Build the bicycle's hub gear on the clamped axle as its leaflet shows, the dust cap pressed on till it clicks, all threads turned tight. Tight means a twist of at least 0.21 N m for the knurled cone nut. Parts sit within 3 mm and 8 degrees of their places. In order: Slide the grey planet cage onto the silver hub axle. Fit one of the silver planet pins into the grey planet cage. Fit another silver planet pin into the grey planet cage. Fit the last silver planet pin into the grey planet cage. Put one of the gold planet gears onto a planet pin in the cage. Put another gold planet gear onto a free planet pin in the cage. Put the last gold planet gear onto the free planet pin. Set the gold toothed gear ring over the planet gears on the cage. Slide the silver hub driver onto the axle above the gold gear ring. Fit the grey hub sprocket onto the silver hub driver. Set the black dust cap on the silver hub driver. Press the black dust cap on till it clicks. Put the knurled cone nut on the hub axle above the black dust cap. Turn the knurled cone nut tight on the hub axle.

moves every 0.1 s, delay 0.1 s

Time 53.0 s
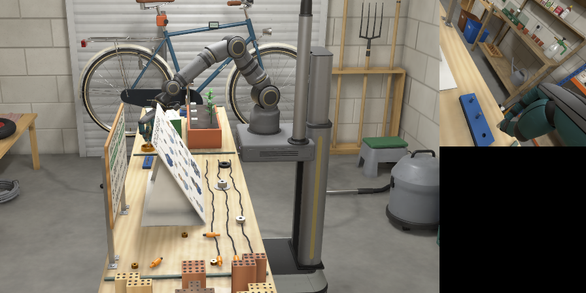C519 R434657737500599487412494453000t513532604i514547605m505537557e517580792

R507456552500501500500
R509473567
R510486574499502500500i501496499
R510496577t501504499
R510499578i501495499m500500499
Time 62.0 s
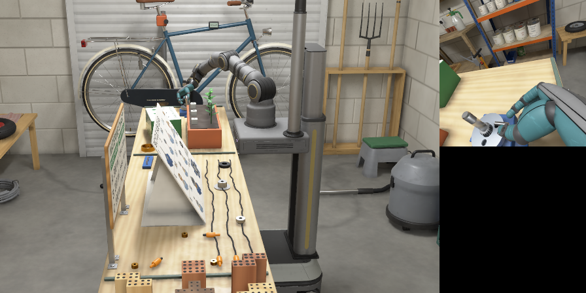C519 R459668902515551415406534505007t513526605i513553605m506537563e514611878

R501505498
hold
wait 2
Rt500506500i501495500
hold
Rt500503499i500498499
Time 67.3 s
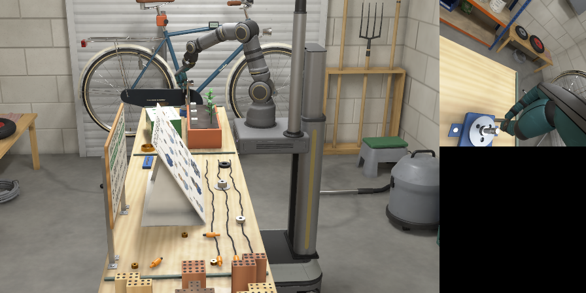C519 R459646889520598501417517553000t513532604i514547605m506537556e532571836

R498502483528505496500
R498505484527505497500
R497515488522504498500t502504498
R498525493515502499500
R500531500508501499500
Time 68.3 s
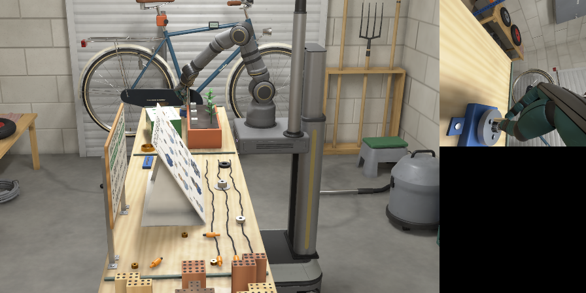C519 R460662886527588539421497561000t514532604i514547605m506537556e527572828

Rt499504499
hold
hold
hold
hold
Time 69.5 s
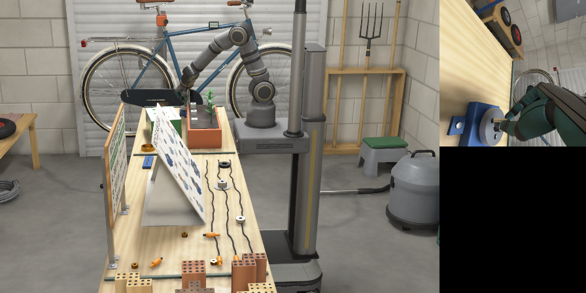C519 R460663887526588539421497561000t513532604i514547605m506537556e525573828

R500504502501500501500
R500503501
R500504500
R500504500
R500504500
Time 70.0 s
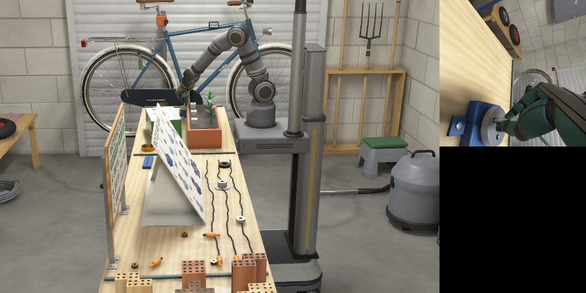C519 R460665888525588540421495561000t513532604i514547605m506537556e523573827

R499504501
R500504501
hold
R500502500
hold
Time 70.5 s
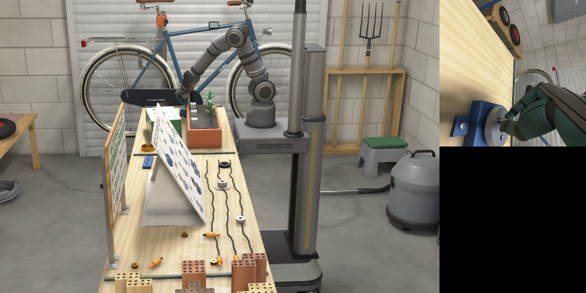C519 R460667888525588540421495561000t513532604i514547605m506537556e522574826

hold
hold
Rt501503499i501497499
Rt500501500i500499500
Rt500499500i500501500
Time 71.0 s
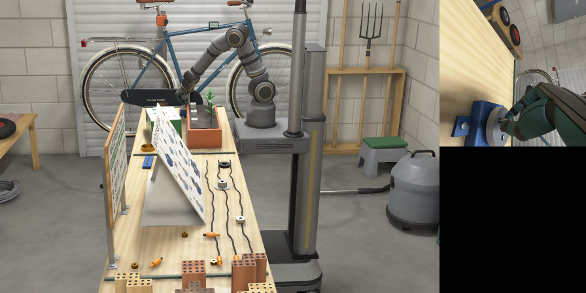C519 R460667888525588540421495561000t513532604i514547605m506537556e522574826

Rt500499500i500501500
Rt500498500i500502500
Rt500497500i500503500
Rt500497500i499503500
Rt500496500i499503500m500500502
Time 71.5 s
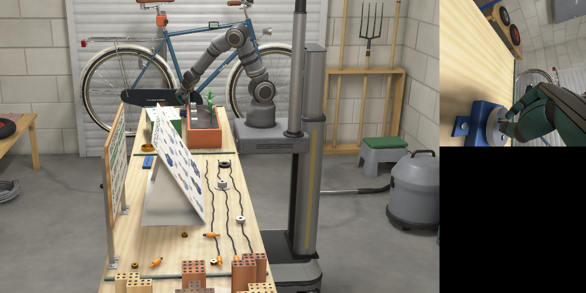C519 R460667888525588540421495561002t513529604i514550605m506537556e522574826

hold
Ri500502500
Rt500498500m500500502
R500499500
R500498500m500500502
R500493500
R499487500m500500502
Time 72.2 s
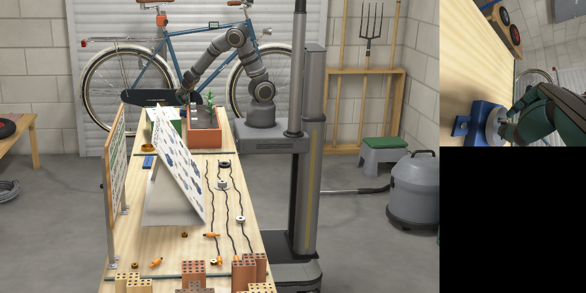C519 R460667888525588540421495561008t513525604i513553605m506537559e522574826

R497481495
R495477490m499500502
R493469486
R493462483
R492463469497497500500m500500501
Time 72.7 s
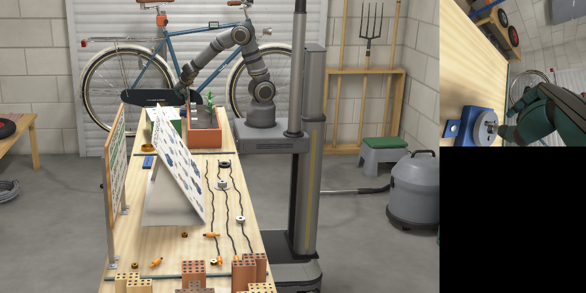C519 R458657885525588541421494561008t513525604i513553605m505537562e528572827

R492471451495493501500
R490483437493490502500
R490493430492489502500
R489498427491489502500
R489500426491489502500
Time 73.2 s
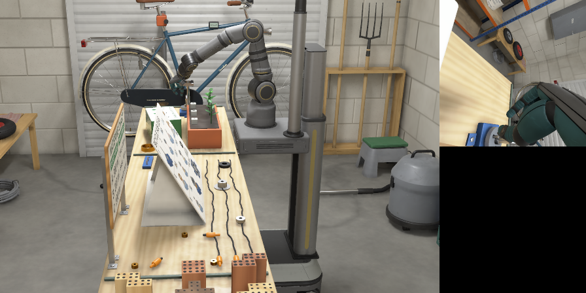C519 R454648861519592536415497552008t513525604i513553605m505537562e539569828

R489499427491489502500
R489500427491489502500
R489500427491489502500
R489500426491489502500
R489500427491488502500
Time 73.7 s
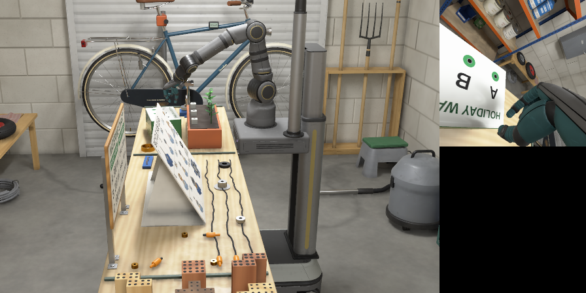C519 R449648829510596526407500537008t513525604i513553605m505537562e540569825

R489500427491488502500
R489500427491488502500
R489500427491489502500
R489500427491489502500
R489500427491489503500
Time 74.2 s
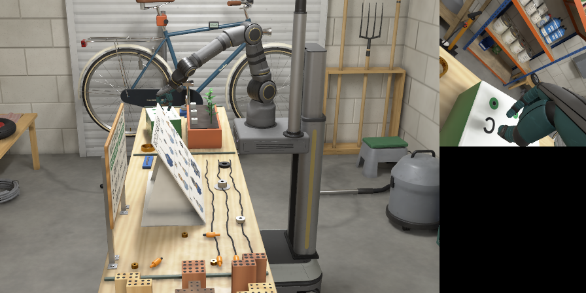C519 R444648797504599515402501521008t513525604i513553605m505537562e535570819

R489499427491488503500
R489499427490488503500
R489500427490488502500
R489500428491489502500
R489501428491489502500
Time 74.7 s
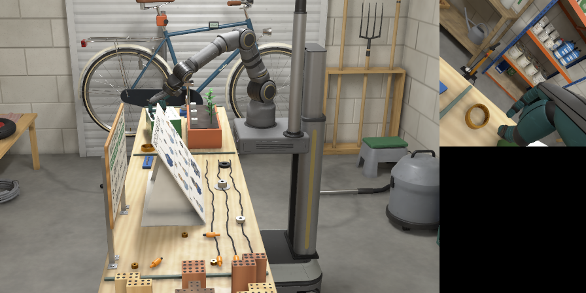C519 R440648764499600502400499504008t513525604i513553605m505537562e527574810

R489503428491489503500
R489511431491488503500
R490522436491489503500
R492535453493492502500
R495544471
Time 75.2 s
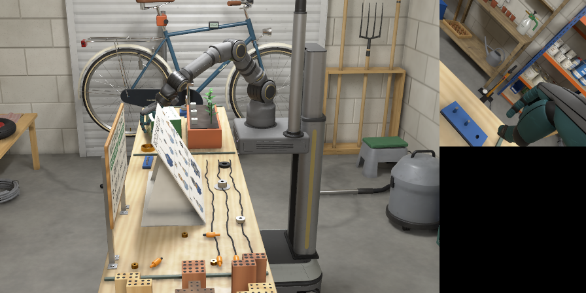C519 R435653734497599490401495488008t513525604i513553605m505537562e517584799

R497543487
R498535496
R499521501
hold
R500502502
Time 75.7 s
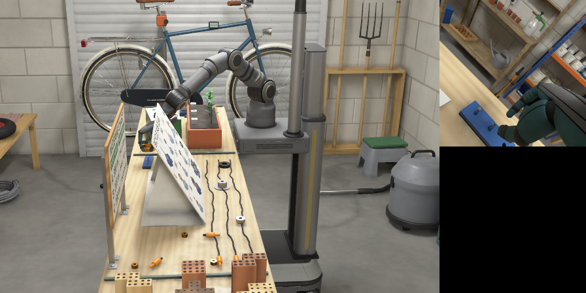C519 R434667728496599487401494485008t513525604i513553605m505537562e513593792

R500500501
hold
R500501500
R501506498
R501513495
R501517495
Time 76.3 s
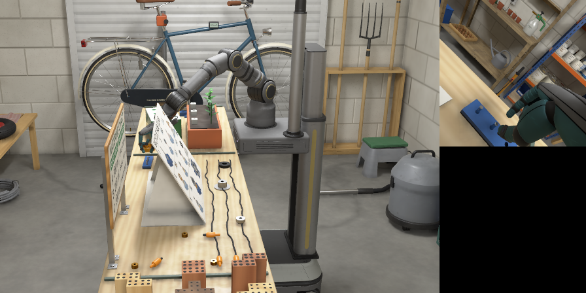C519 R434669728496599487401494485008t513525604i513553605m505537562e513593791

R500516497
R500511500
hold
hold
hold
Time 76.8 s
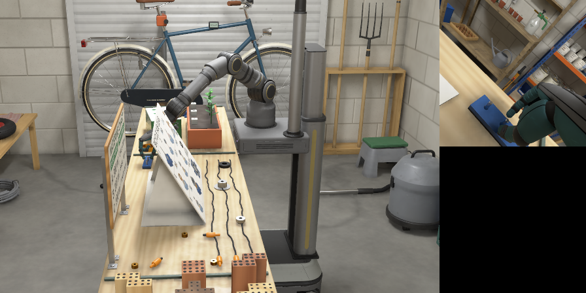C519 R434674726496599487401494485008t513525604i513553605m505537562e513596789

hold
Rt500504500i500497500
hold
Ri500496500
Rt500504500i500496500
Rt500501500i500498500
Rt501504499i501496499m500500498
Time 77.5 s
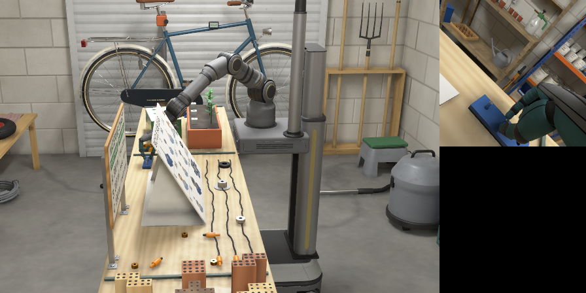C519 R434674726496599487401494485002t513529604i513549605m505537562e513596789

Rt500500501i500500501m501500500
Rt500503499i500497499m500500499
Rt500503499i500496499m500500498
Rt500506498i501494498
Rt500505499m500500497
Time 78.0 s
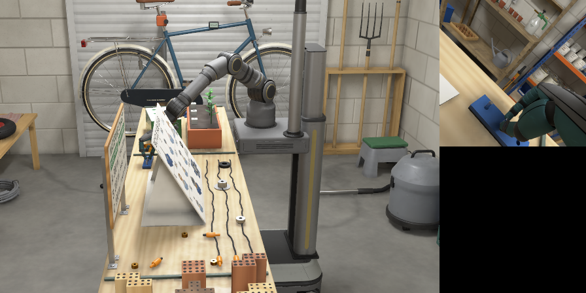C519 R434674726496599487401494485000t513531604i514547605m505537561e513596789

Rm500500497
hold
Rm500500497
hold
hold
hold
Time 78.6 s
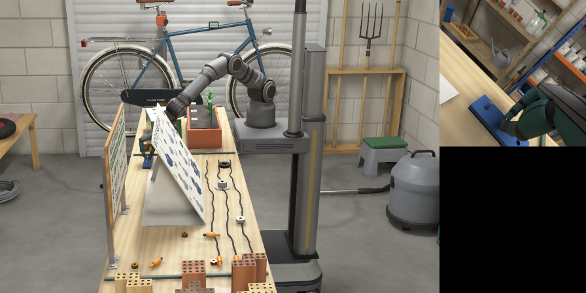C519 R434674726496599487401494485000t513532604i514546605m505537556e513596789

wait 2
R500497501
R500494501t501504499i501496499
R500489501
R500483501m500500501
R499475501t501503499i500497499
R499475501t501502499i500498499
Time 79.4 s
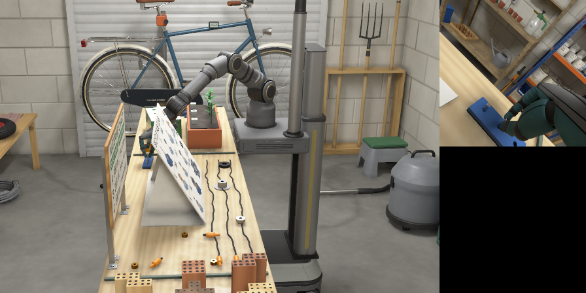C519 R435671726496599487401494485000t513532604i514547605m505537556e513595790

Rt500501499m500500502
R500493501i500499500
Rt500504499i500496499
Rt500505499m500500499
Ri501495498
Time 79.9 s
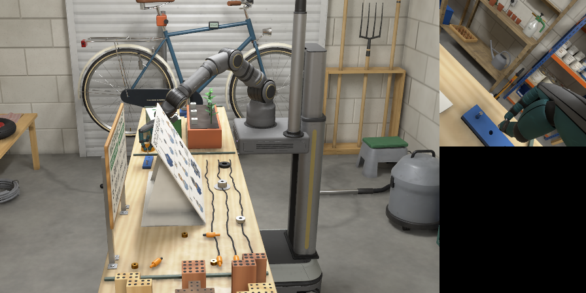C519 R434665726496599487401494485000t513531604i514547605m505537558e514593791

R499488501m500500498
R499468502
R501451510500499500500
R504443526500498500500
R505451545500497500500
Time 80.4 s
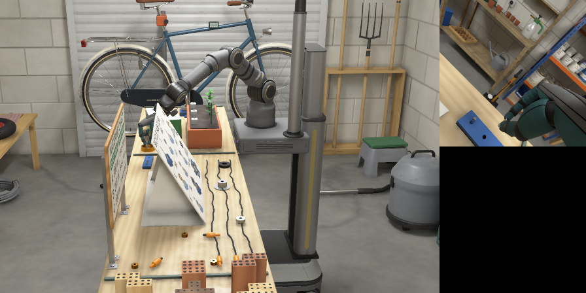C519 R434657727496599487401494485000t513531604i514546605m505537556e515590794

R507466562500495500500
R509483572500494500500
R510493577500494499500
R510498578500494499500
R510499579500494499500
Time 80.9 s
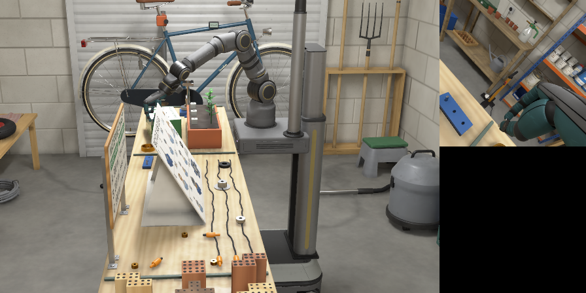C519 R438643752496599486403493478000t513531604i514546605m505537556e524575812

R509500579501494500500
R509500579501494500500
R509500579501494500500
R509500579500494500500t501505498i500496499
R509500579500494500500
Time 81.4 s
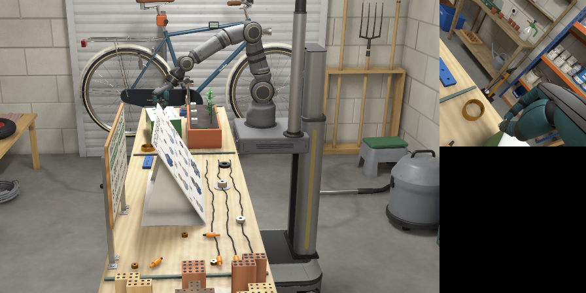C519 R442643786498599487405494470000t513531604i514546605m505537556e536569825

R509500578500494500500
R509499578500493500500
R509499578500493500500
R509499578500493500500
R509500578500494500500
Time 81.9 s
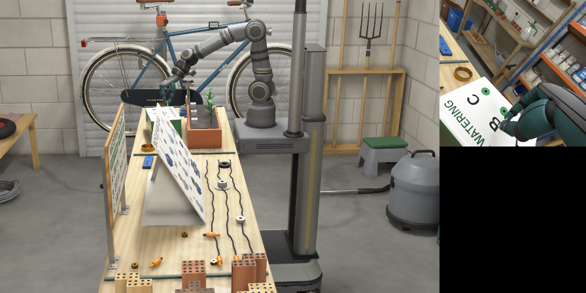C519 R446643819499599486408493462000t513532604i513547605m505537556e541568829

R509501578501494500500
R510501579501494500500
R510500578501494500500
R510500578500494499500
R509500578500494499500
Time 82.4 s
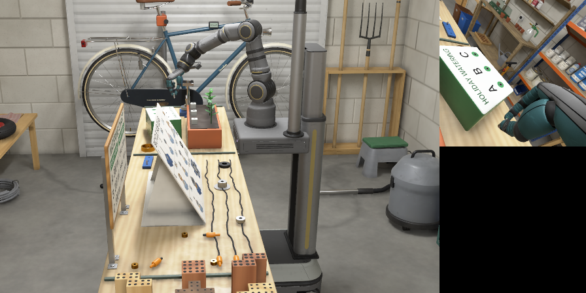C519 R451643853500599486412493453000t513532604i513547605m505537556e535570837

R509501578500494500500
R509502578500494500500
R510505577500494500500
R508514566501495500500
R506529546
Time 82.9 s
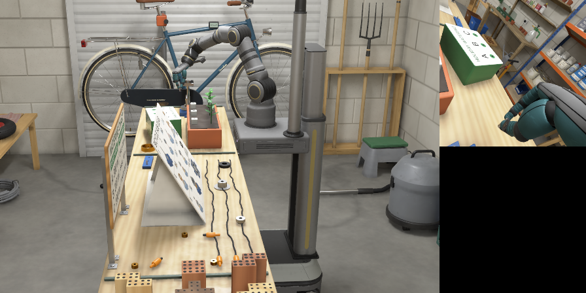C519 R455644887501599486417493445000t513532604i513547605m505537556e524579853

R504537524
R504538506
R505532496500500500500
R506528491
R505521491
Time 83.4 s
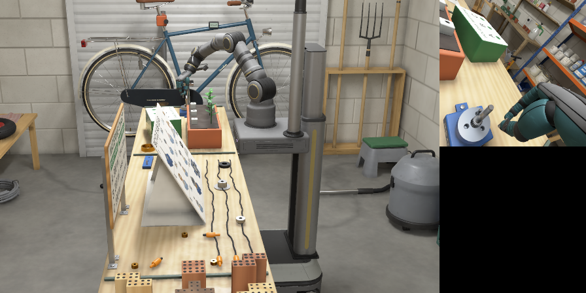C519 R458657898502599486418493443000t513532604i513547605m505537556e519587862

R503512494
hold
hold
hold
R500502499
R500505498499500499500
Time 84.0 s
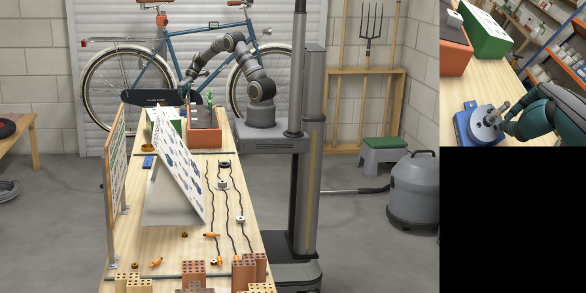C519 R459663896502599486418493443000t513532604i513547605m505537556e519586862

R500505498
R500504499
R500503500
R500504500
R500504500
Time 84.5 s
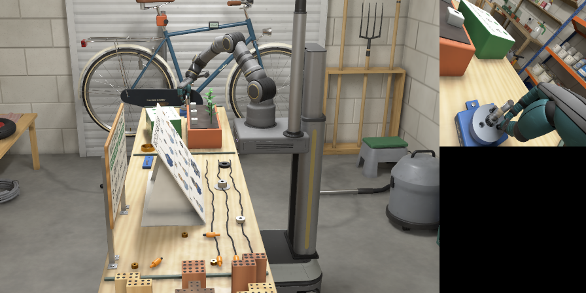C519 R459665895502599485418494443000t513532604i513547605m505537556e519587863

R500504499
R500504500t500504499i501494498
R499504500
hold
hold
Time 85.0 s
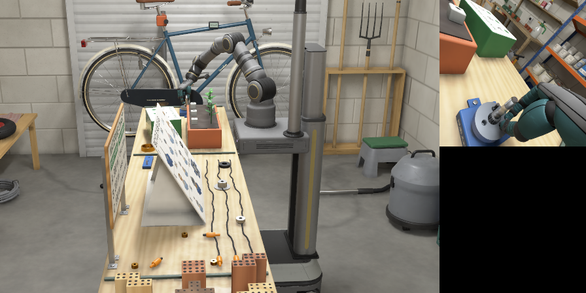C519 R459667896502599485418494443000t513532604i514546605m505537556e519588863

R500500499
hold
hold
hold
hold
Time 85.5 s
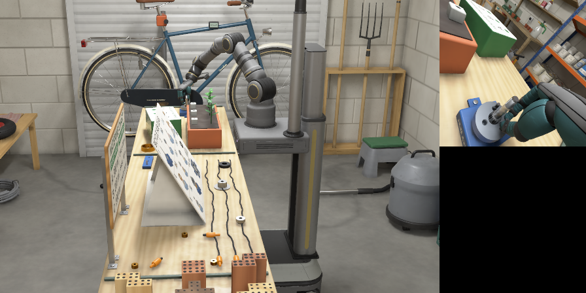C519 R459667895502599485418494443000t513531604i514546605m505537556e519588863

Rt500502499i500498499
Rt501500500i500499500
Rt500499500i500501500
Rt500498500i500502500
Rt500498500i500502500
Rt500497500i500503500
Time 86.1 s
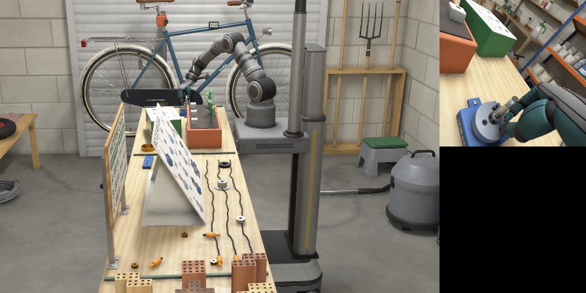C519 R459667895502599485418494443000t513530604i514547605m505537556e519588863

Rt500497500i499505500m500500502
Rt500497500m500499503
Rm500499503
Ri500502500m500499503
Rm500500502
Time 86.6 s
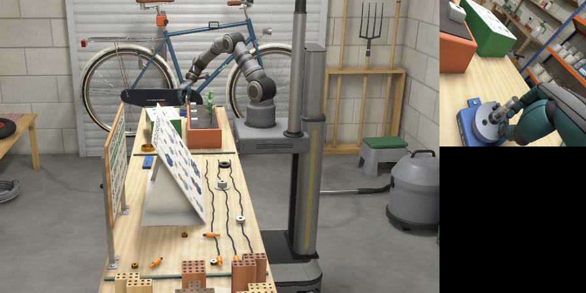C519 R459667895502599485418494443006t513526604i513552605m506536559e519588863

Ri500501500m500500502
R500496500
R500489500m500501502
R497482503
R494478508
R491471511
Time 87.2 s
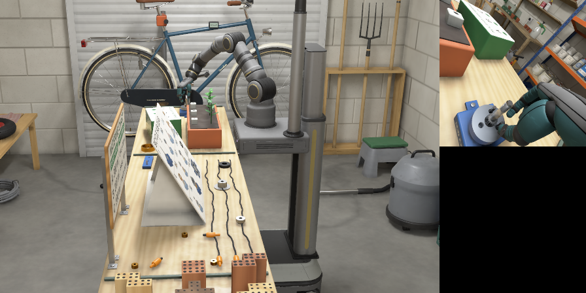C519 R459663896502599485418494443007t513526604i513554605m506537562e519587862

R491461509
R491458491
R491468463500501500500
R490482438500502500500
R490492425
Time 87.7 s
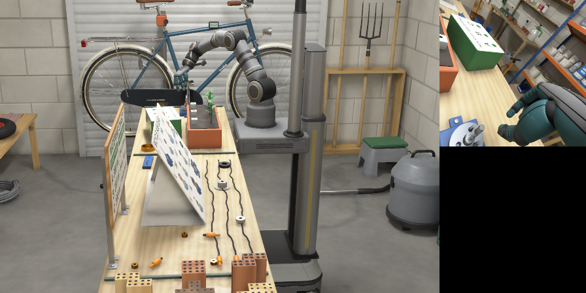C519 R455649892502599485418494444007t513526604i513554605m506537563e520584859

R491497421500502500500
R491499421500502500500
R491500421500503500500
R490500421500503500500
R490500421
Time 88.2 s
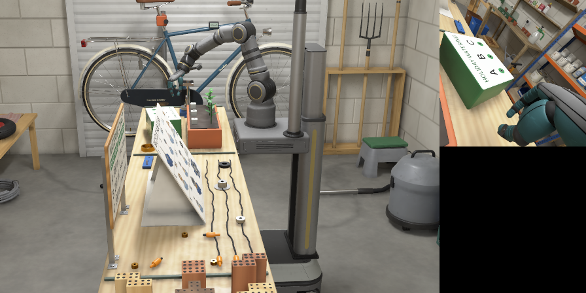C519 R451648858502599486416494447007t513526604i513554605m506537563e529573842

R490500421500502500500
R491499421500502500500
R491499421500503500500
R491499422
R490500422499503500500
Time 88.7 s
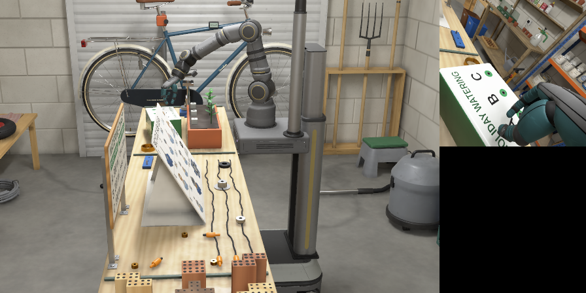C519 R447647823501599486414494450007t513526604i513554605m506537563e536569832

R490500422
R490500421500503500500
R490499421
R490499421500503501500
R490499421499503501500
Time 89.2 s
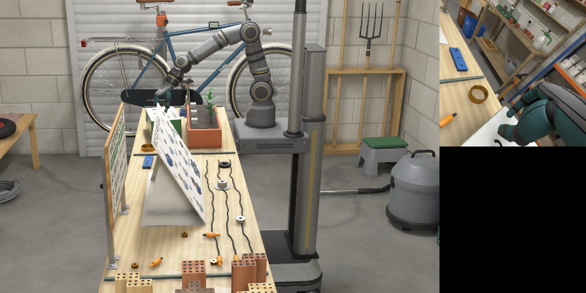C519 R442648789501599487412495453007t513526604i513554605m506537563e533570827

R490499421499503501500
R490499421499503500500
R490500421499503500500
R491500421499503500500
R491500421500503501500
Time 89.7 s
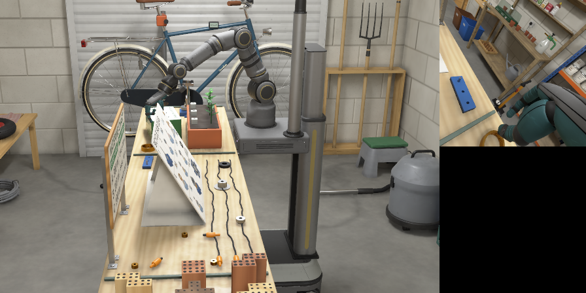C519 R438647755501599486410495456007t513526604i513554605m506537563e523574816

R491505423500503501500
R491514425500503501500
R492527437
R494540455
R496545475499501500500
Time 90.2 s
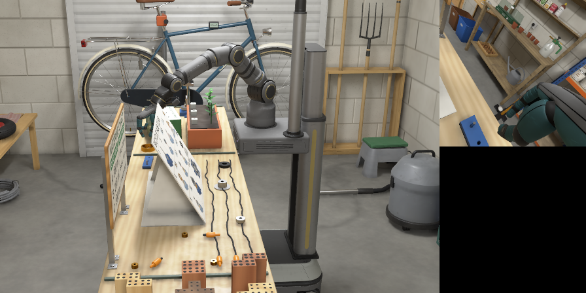C519 R434653723500599487409494459007t513526604i513554605m506537563e515588795

R497542491
R499530498
R500517501
hold
hold
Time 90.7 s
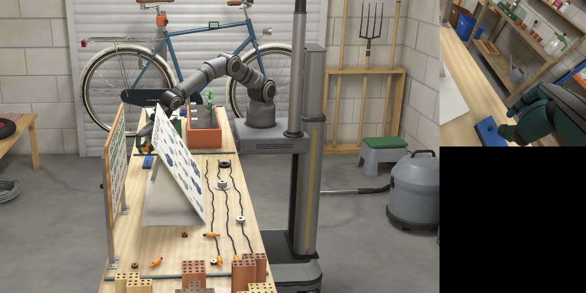C519 R434667719499599486409494460007t513526604i513554605m506537563e512597788

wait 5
R500499502
hold
hold
hold
hold
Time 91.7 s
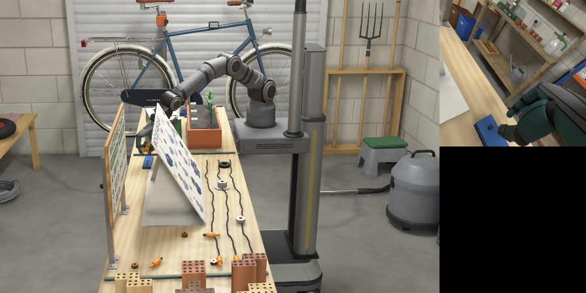C519 R434667719499599486409494460007t513526604i513554605m506537563e512597788

R501507497
R502514495
R502519495
R501517498
R501511500
hold
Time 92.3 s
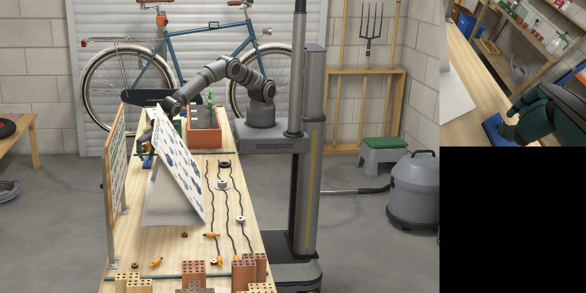C519 R434673717500599486409494460007t513526604i513554605m506537563e512600786

R500501501
hold
hold
Rt499504500i500496500
hold
Rt500504500i501495500
